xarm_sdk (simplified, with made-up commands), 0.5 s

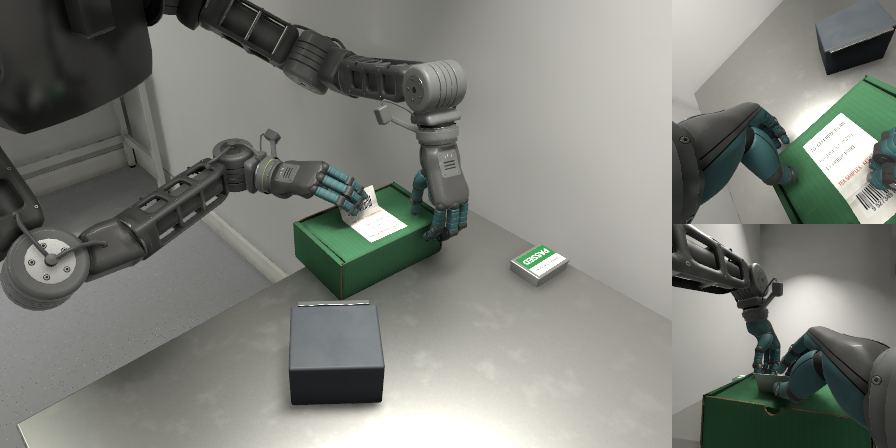R 539 89 101, 77 37 -52, 64 -41 65, 14, tips 15 32 124, 21 61 125, 4 61 125, -12 61 122. L 657 112 79, -25 15 -96, -77 57 29, 39, tips 15 -19 125, 21 -73 126, 4 -74 125, -12 -74 122. Camera 882 -613 630, -38 70 -60, 88 48 0
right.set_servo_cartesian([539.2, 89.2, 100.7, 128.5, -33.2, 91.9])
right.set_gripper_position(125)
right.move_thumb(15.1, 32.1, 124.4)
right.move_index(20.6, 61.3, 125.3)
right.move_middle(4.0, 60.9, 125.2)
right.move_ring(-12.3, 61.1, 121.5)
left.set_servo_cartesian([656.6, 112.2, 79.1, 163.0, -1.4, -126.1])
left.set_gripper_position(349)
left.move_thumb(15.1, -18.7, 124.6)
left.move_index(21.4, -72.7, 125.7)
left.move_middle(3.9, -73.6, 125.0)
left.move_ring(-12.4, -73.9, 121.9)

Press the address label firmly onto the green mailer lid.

right.set_servo_cartesian([535.3, 90.8, 97.9, 128.7, -33.2, 91.8])
right.set_gripper_position(0)
right.move_thumb(15.2, 40.3, 124.4)
right.move_index(20.7, 51.7, 125.5)
right.move_middle(4.0, 51.3, 125.3)
right.move_ring(-12.4, 51.5, 121.6)
left.set_servo_cartesian([655.2, 112.5, 70.1, 163.6, -1.7, -126.1])
left.set_gripper_position(219)
left.move_thumb(15.6, -33.3, 122.1)
left.move_middle(4.0, -73.7, 125.0)
left.move_ring(-12.4, -74.0, 121.8)
